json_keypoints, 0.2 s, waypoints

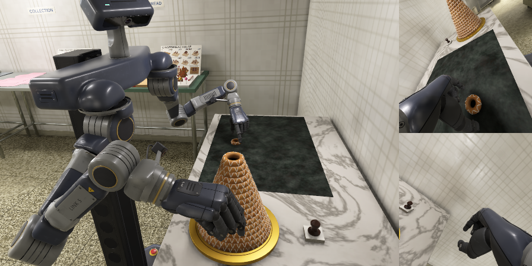R 415 -422 243, 43 0 -90, 90 0 43, 12, tips 15 28 124, 15 67 126, 7 43 74, -10 40 66, -22 39 59. L 362 378 39, 0 -1 -100, -44 90 -1, 56, tips 15 1 125, 15 -95 126, 7 -43 74, -10 -41 66, -22 -40 59. Base. Camera 456 -782 617, -21 88 -43, 98 21 -5
{"right": {"points": [363.5, -421.7, 350.9, 400.9, -421.9, 235.8, 430.0, -421.8, 249.8], "thumb": [14.6, 28.0, 124.0], "index": [14.7, 67.0, 125.7], "middle": [6.5, 43.5, 74.2], "ring": [-10.1, 40.1, 65.9], "little": [-21.7, 38.9, 59.4]}, "left": {"points": [361.2, 379.2, 159.2, 345.2, 412.3, 38.9, 378.2, 344.3, 39.5], "thumb": [15.3, 1.3, 124.5], "index": [14.6, -95.3, 125.5], "middle": [6.7, -43.2, 74.0], "ring": [-9.6, -40.5, 66.0], "little": [-21.8, -39.5, 59.5]}, "base": [0.0, 0.0, 0.000]}

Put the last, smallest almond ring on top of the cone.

{"right": {"points": [363.5, -421.7, 351.0, 400.9, -421.9, 235.8, 429.9, -421.8, 249.8], "thumb": [14.8, 28.4, 124.1], "index": [14.5, 66.7, 125.6], "middle": [6.5, 42.8, 73.4], "little": [-21.1, 39.7, 58.6]}, "left": {"points": [361.9, 377.5, 159.2, 345.9, 410.7, 38.9, 378.9, 342.6, 39.6], "index": [14.6, -95.5, 125.5], "middle": [6.7, -43.2, 74.1], "ring": [-9.6, -40.6, 65.4], "little": [-21.7, -39.5, 59.6]}, "base": [0.0, 0.2, 0.000]}
